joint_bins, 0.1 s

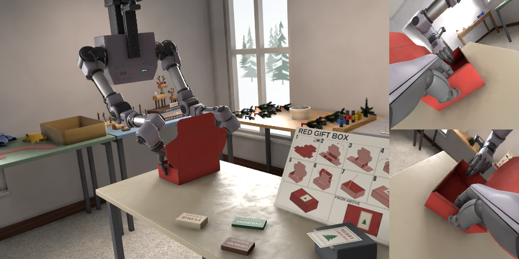R joints 33 -11 60 25 -94 -90, 539 -88 802, 1 -6 -100, -13 99 -6, 3, tips 15 39 124, 21 57 125, 5 57 124, -12 43 56, -28 40 50. L joints 19 7 76 66 -86 -84, 504 138 804, 7 -38 -92, -12 91 -39, 13, tips 13 -32 124, 22 -60 125, 5 -61 125, -12 -44 58, -28 -40 51. Torso joints 493. Base. Camera 1980 -780 1366, -84 49 -23, 52 85 -9

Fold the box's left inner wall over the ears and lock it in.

128 128 128 128 128 128 0 128 128 128 128 128 128 128 128 128 128 128 128 128 128 128 128 128 128 128 128 128 0 128 128 128 128 128 128 128 128 128 128 128 128 128 128 128 128 128 128 128
